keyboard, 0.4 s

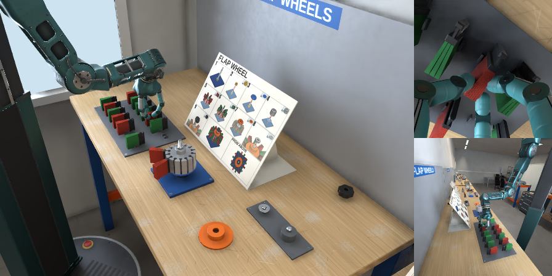R -211 711 1200, 0 100 0, 55 0 -83, 15, tips 0 -20 153, 12 7 151, -12 7 152. Base. Camera 765, 0 56 83, 100 0 0

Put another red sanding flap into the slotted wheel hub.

> d4 r54 s9 e4 x15 thumb 0 2 -1 index 1 -1 0
